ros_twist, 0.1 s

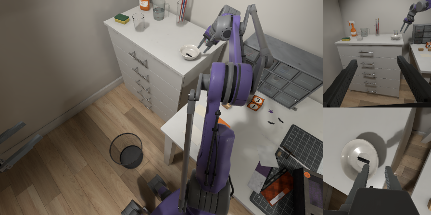R 360 -730 938, 39 -16 -91, -91 -21 -36, 31. L 449 110 1025, 23 -97 -7, -97 -23 3, 80. Camera 9 -49 1477, 38 -38 -84, -71 -70 0

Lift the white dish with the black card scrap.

right_twist: {linear: {x: 0.048, y: 0.001, z: -0.119}, angular: {x: 0.00, y: 0.00, z: 0.00}}
right_gripper: {position: 0.031}
left_twist: {linear: {x: 0.000, y: 0.000, z: 0.000}, angular: {x: 0.00, y: 0.00, z: 0.00}}
left_gripper: {position: 0.080}
